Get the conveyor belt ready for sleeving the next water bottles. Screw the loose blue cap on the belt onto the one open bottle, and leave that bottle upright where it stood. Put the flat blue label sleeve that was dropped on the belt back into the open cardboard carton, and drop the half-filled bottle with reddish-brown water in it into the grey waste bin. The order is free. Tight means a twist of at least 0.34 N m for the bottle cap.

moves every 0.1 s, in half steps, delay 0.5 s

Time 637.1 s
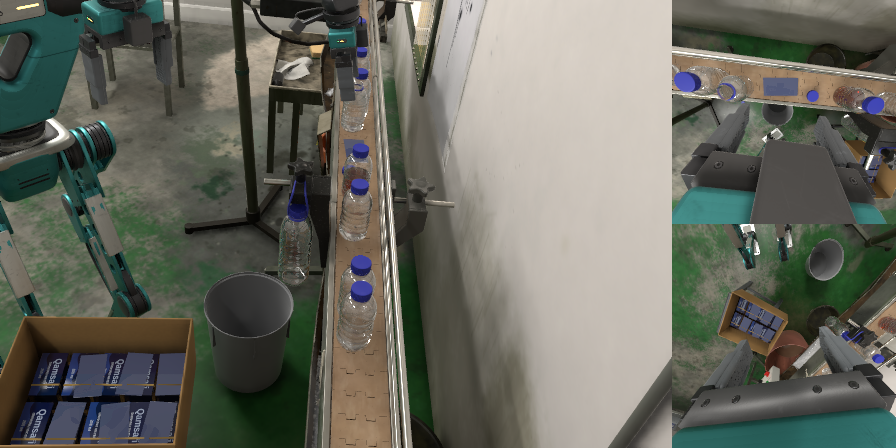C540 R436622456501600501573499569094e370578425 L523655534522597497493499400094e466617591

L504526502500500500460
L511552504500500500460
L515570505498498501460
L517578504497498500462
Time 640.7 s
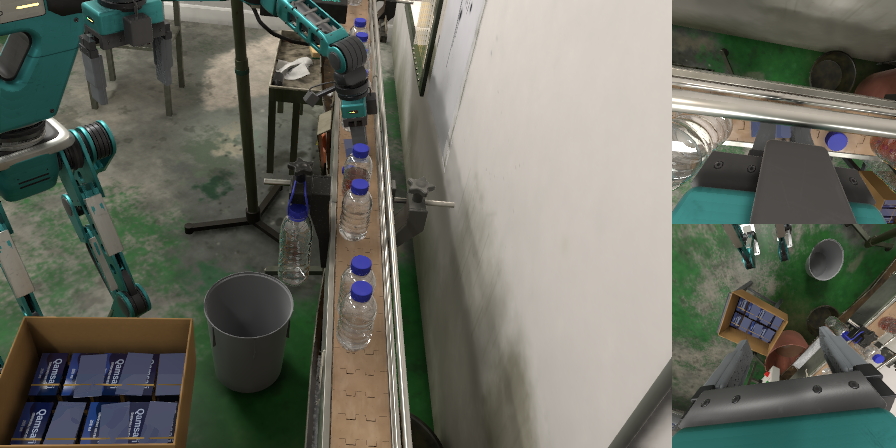C540 R436622456501600501573499569094e370578425 L532691535524597498495499400023e468624587

hold
L500500500500500500497
hold
hold
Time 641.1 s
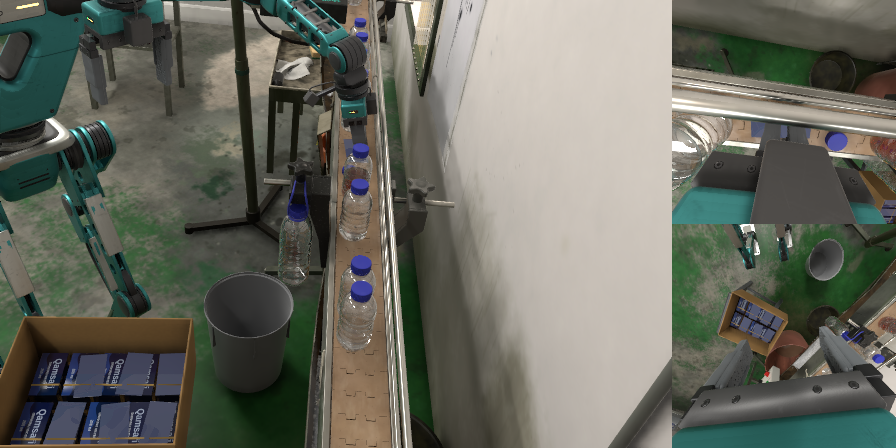C540 R436622456501600501573499569094e370578425 L532691535524597498495499400013e468624587

L500502500
hold
hold
hold
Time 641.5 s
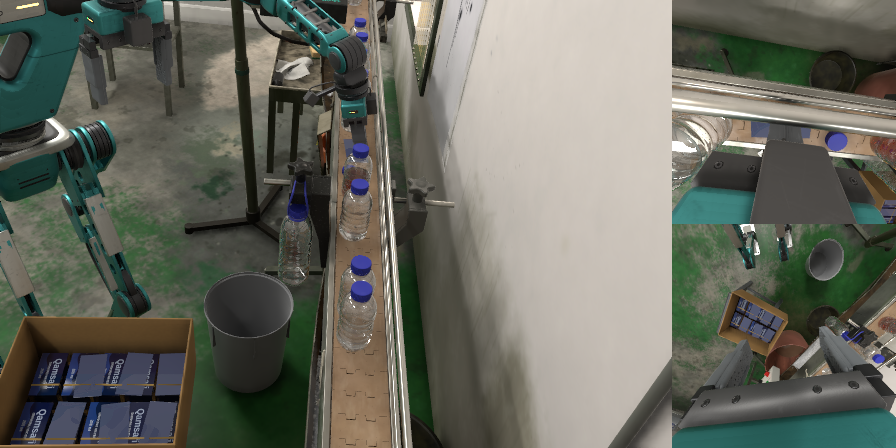C540 R436622456501600501573499569094e370578425 L532691535524597498495499400000e468624587

L500500500500500500540
L500500500500500500540
L500500500500500500540
L500500500500500500540
L500500500500500500538
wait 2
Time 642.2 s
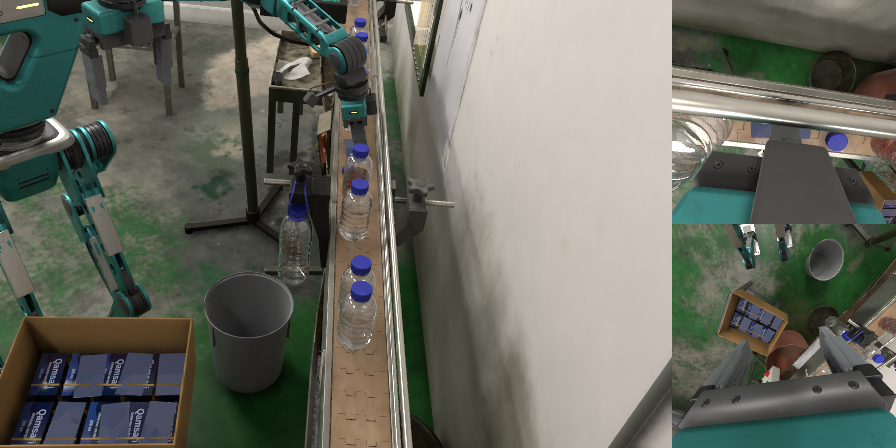C540 R436622456501600501573499569094e370578425 L532691535524597498495499400000e468624587

hold
hold
hold
hold
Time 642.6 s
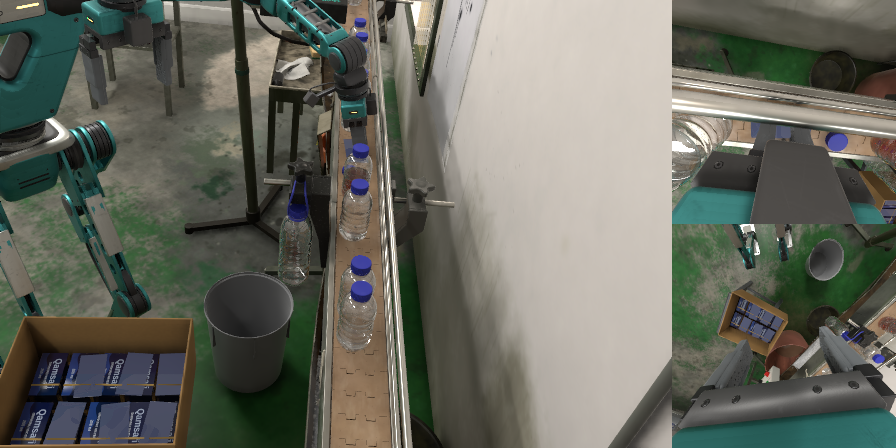C540 R436622456501600501573499569094e370578425 L532691535524597498495499400033e468624587

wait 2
L500502500
L500504500
hold
L500504500
hold
L500506500
hold
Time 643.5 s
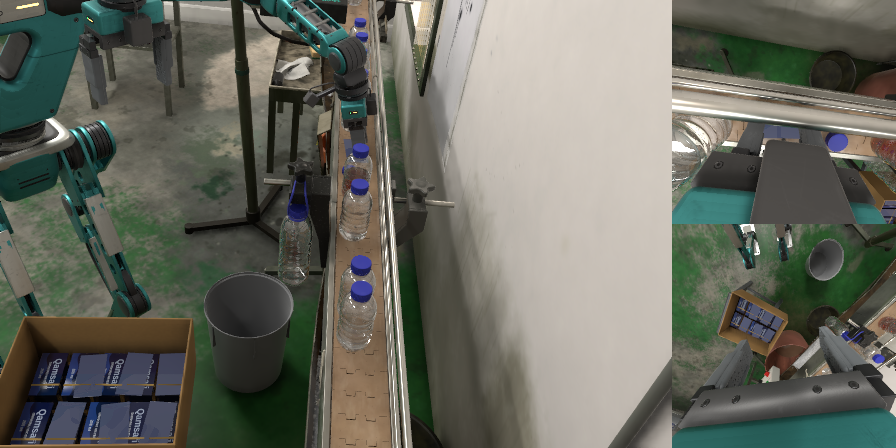C540 R436622456501600501573499569094e370578425 L532692535524597498495499400048e468624587

L500506500500500500495
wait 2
L499506498500500500495
hold
L498506501498500501495
hold
L500506500500500500495
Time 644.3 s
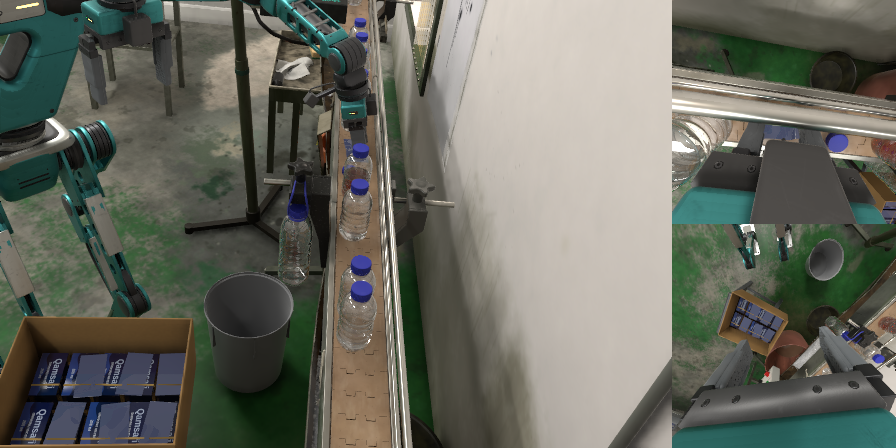C540 R436622456501600501573499569094e370578425 L532692535525597498495500400043e468624587

hold
L500506500501500502495
hold
L499504498498500501495
